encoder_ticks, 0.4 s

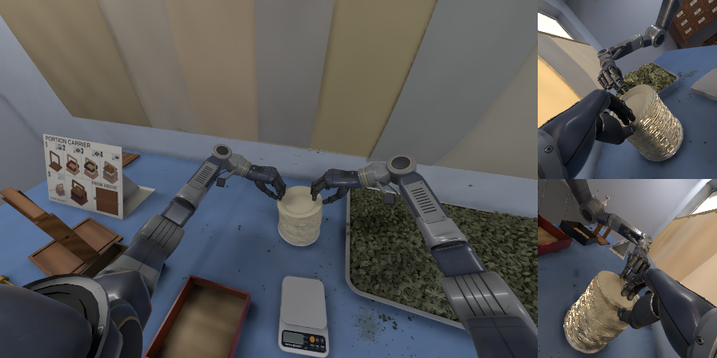R joints 21 65 -49 53 102 -82 -71, 582 -30 940, 0 40 -91, -1 91 40, 22, tips 15 28 124, 24 65 125, 6 65 126, -10 40 66, -21 39 59. L joints 30 61 -47 49 106 -89 -82, 581 115 915, 1 -50 -87, -1 87 -50, 3, tips 14 -38 124, 24 -56 126, 7 -56 126, -10 -40 66, -21 -39 59. Torso joints 522. Base. Head 15 40. Camera 117 22 1393, 74 20 -65, 26 -97 0
2284,2790,1487,2653,3214,1117,1244,22,15,28,124,24,65,125,6,65,126,-10,40,66,-21,39,59,2385,2742,1517,2603,3258,1040,1120,3,14,-38,124,24,-56,126,7,-56,126,-10,-40,66,-21,-39,59,522,0,0,2048,2218,2503

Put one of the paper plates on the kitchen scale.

2289,2734,1548,2621,3279,1107,1165,22,15,28,124,24,65,125,6,65,126,-10,40,66,-21,39,59,2385,2742,1517,2603,3258,1040,1119,2,15,-38,125,24,-56,126,7,-56,126,-10,-40,66,-21,-39,59,522,0,0,2048,2216,2503
